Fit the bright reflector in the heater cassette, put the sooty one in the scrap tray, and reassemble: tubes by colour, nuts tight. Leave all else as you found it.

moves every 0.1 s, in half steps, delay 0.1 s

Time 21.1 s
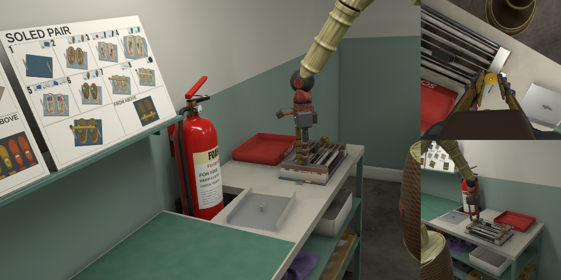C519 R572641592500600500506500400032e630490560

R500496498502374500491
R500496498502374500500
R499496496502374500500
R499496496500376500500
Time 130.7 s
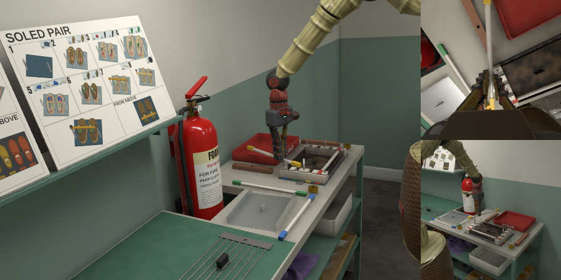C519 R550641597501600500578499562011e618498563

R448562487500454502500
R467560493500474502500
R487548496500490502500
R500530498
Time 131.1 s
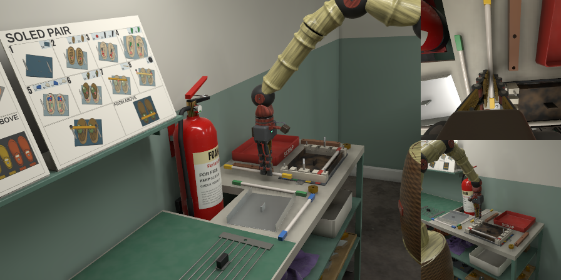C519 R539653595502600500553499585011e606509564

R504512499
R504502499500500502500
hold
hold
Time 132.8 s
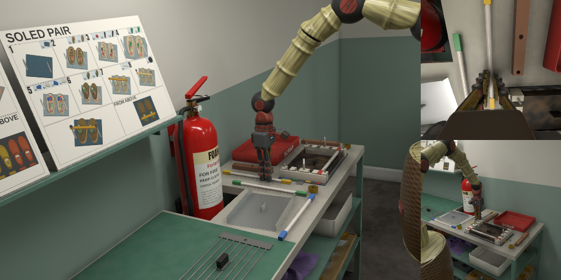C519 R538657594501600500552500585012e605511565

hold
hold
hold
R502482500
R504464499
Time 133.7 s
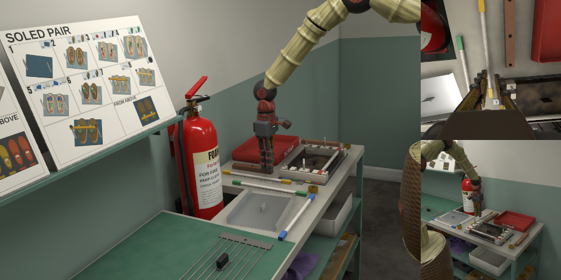C519 R544644596501600502562498578018e613501562

R606464533508576489500
R610482533508584485500
R608496533506588483500
R606502531506590483500
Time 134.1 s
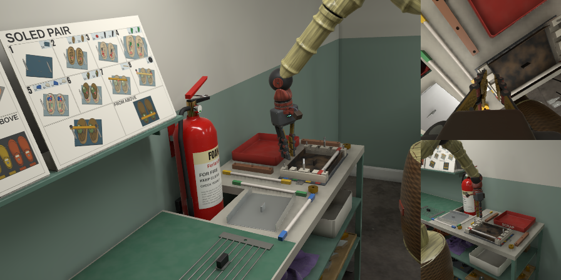C519 R563639602510599504591489540018e621496563

R610504531501590482500
R612504530499590482500
R612510532497584482500
R605518529496574484500
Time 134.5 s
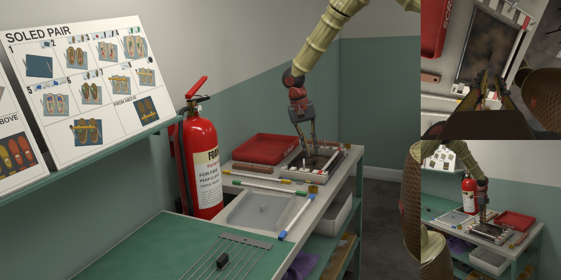C519 R585640608522597495595478478018e626495569

R578526521497550490500
R544530512499528494500
R518522501
hold
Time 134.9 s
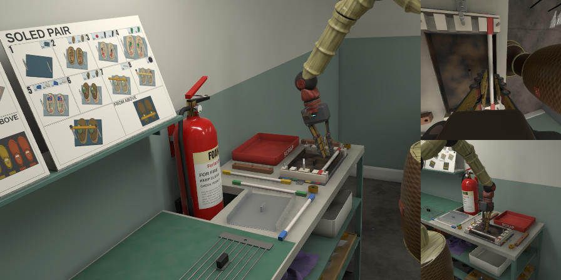C519 R598646612525596485582471450018e630497577

R500496498500500500500
hold
hold
R506510497
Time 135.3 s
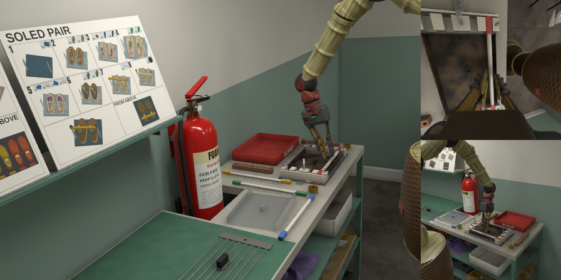C519 R598646612525596484581471450018e630498578

R507522495
R509526495
R507518495
R505508495
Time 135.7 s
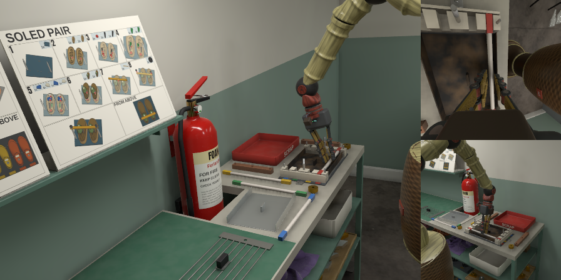C519 R600651612525596484581471450018e629500579

hold
R502498498502500500489
hold
hold
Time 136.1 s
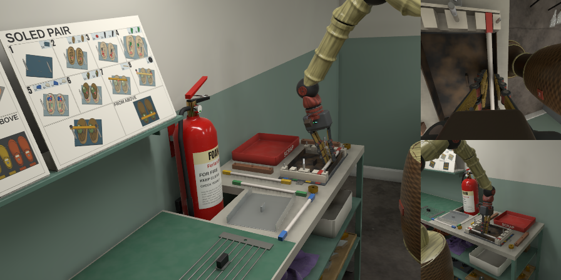C519 R600652611525596485581471450018e628501579

hold
hold
hold
hold
hold
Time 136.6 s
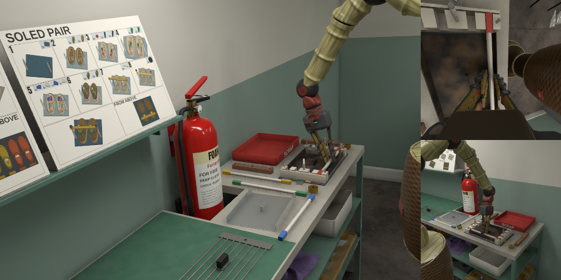C519 R600652611525596485581471450015e628501579

hold
hold
hold
hold
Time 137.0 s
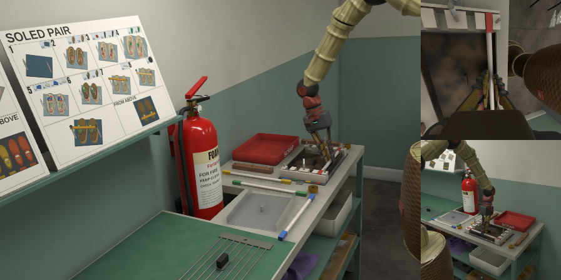C519 R600652611525596485581471450011e628501579

R502478498
R502456498
R502440498
R499438496500498500500
R483434492500490500500
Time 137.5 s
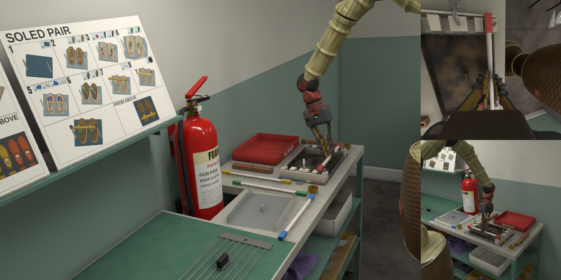C519 R600645611525596485582471450011e631497576

R463432483500480500500
R433448469500460500500
R411468458500442500500
R403490456500432500500
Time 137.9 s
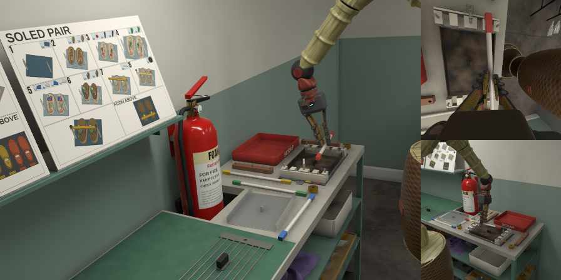C519 R593633609526596490588472463011e632491569

R405498457500430502500
R411504460499430504500
R416504462499428504500
R416508462499428504500
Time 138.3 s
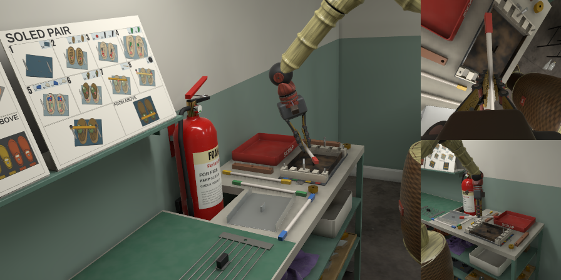C519 R570633599528596505595472515011e620495560

R412512462499430504500
R409520461499430504500
R407530461499432504500
R409550461498436502500
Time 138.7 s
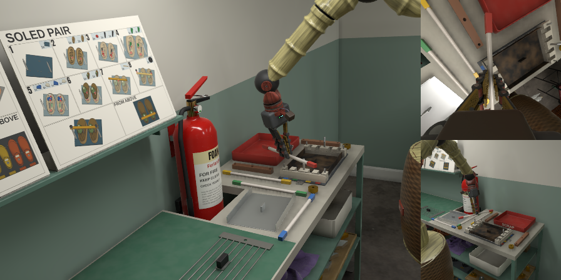C519 R554636592522596515579474555011e613498555

R416570464498446502500
R442578476498464502500
R470572488499480504500
R492552497
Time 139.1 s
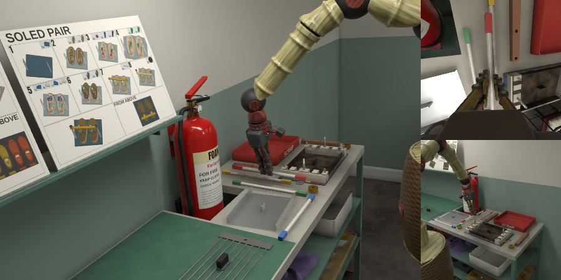C519 R536651585514597521551475582011e600511552

R502532502
R505514503
hold
hold
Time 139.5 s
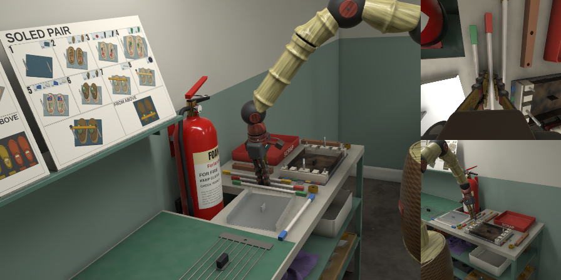C519 R536657584512597521550476583011e598513552

R502498500500500500500
hold
hold
hold
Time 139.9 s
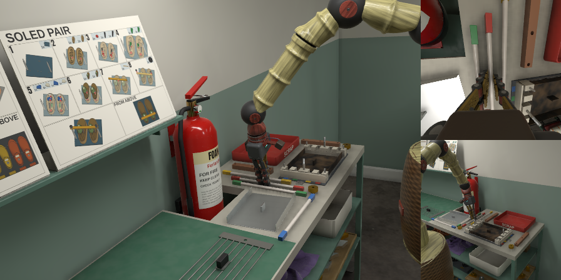C519 R536657584512597521550476583011e598513552

R502496502
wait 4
R502496500500500500510
R502496500500500500507
hold
hold
hold
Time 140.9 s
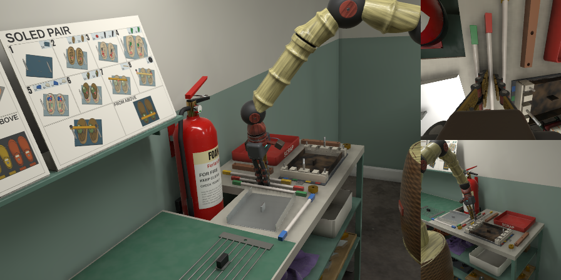C519 R536657584512597521550476583017e598513552

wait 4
R502498502
hold
R505498503
hold
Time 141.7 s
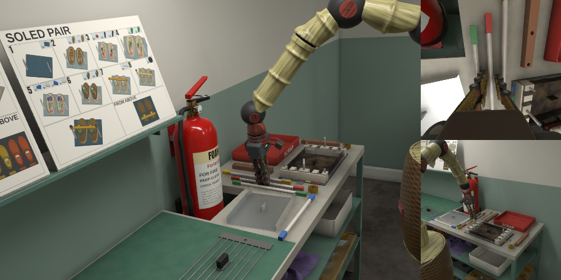C519 R536657584512597521550476583018e598513552

hold
hold
R502482500
R502464500500502500504
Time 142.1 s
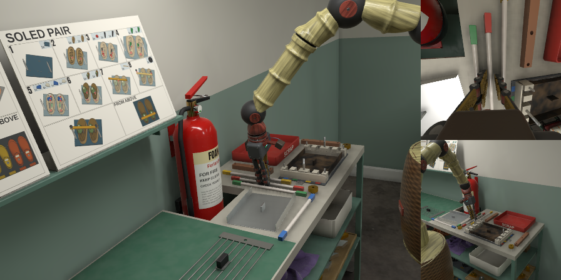C519 R536657584513597521550476583018e598513552

R509442505500506502500
R524434513498514502500
R553436533494536503500
R580450553493560505500
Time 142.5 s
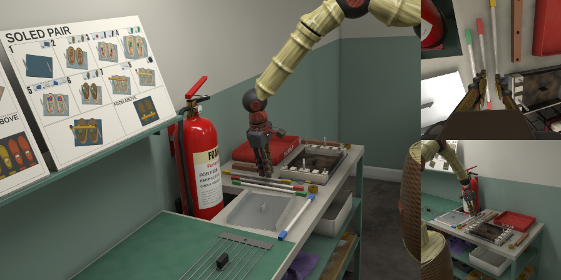C519 R539646586513597520556477579022e603507552

R596468565491578509500
R598482565492586511500
R596490563494590511500
R594494561496590513500
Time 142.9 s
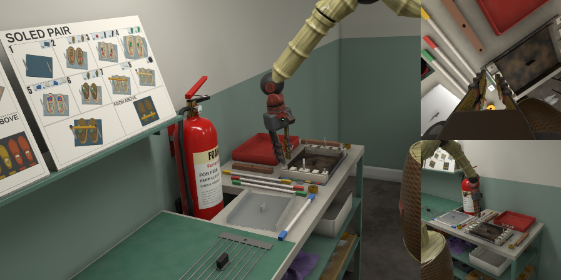C519 R558640598513599506591486538022e616499560

R596496561498590512500
R598498563500588514500
R596506563502582512500
R589520558503572510500
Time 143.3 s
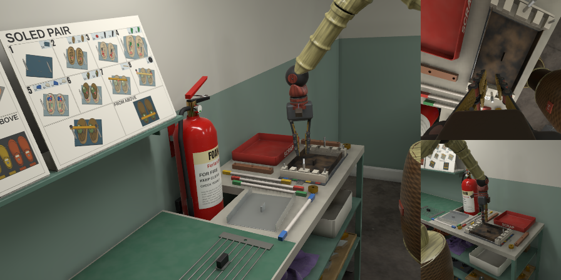C519 R577640611504600499597496475022e629494568

R562532539505548505500
R533536519504522501500
R511524504502506500500
hold
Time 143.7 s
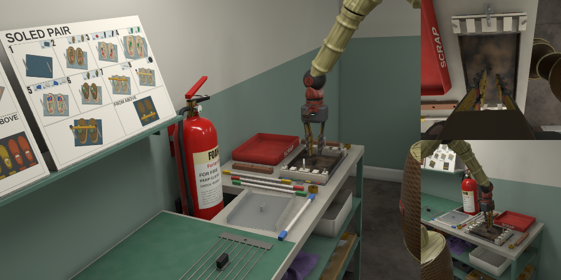C519 R588647619500600500585500448022e635494574

hold
hold
hold
hold
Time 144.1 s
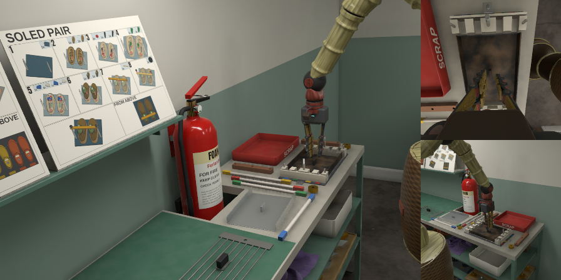C519 R588647619500600500585500448022e635495574

hold
R499496496
R499496496
hold
